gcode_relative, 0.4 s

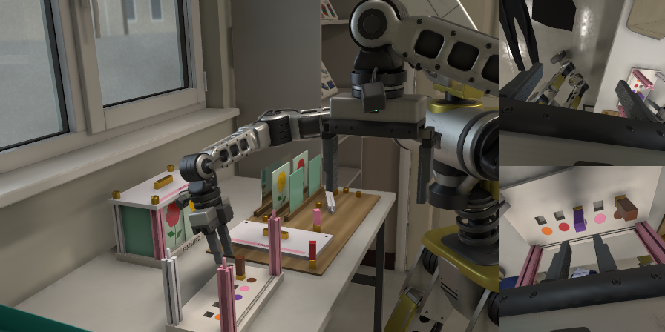R 508 -148 127, -20 16 -97, -62 -78 0, 34. L 380 301 413, 0 0 -100, 71 -71 0, 110. Base. Camera 686 859 626, -23 -93 -28, -97 25 -4

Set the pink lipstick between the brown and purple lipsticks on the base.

T1 G91 G1 X-31.6 Y-28.1 Z71.6 A-0.2 B-1.4 C3.2 S34.1
